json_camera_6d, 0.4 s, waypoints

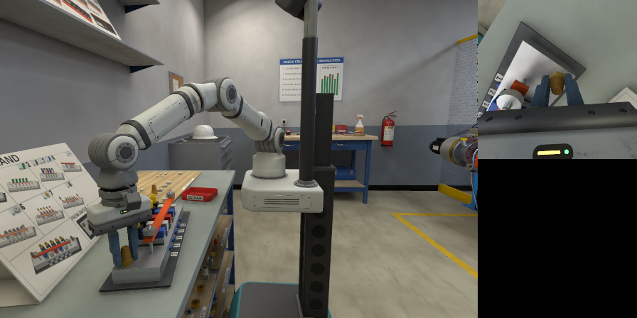R -238 205 529, 2 98 17, -70 14 -70, 23. Base. Camera 347, -2 -98 -18
{"arm": {"position": [-0.238, 0.205, 0.529], "rotation": [0.715, 0.106, -0.691, -0.699, 0.140, -0.701], "gripper": 0.023}, "base": [0.000, 0.000, 0.000]}

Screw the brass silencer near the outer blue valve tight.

{"arm": {"position": [-0.238, 0.205, 0.529], "rotation": [0.190, 0.165, -0.968, -0.982, 0.052, -0.184], "gripper": 0.015}, "base": [0.000, 0.000, 0.000]}
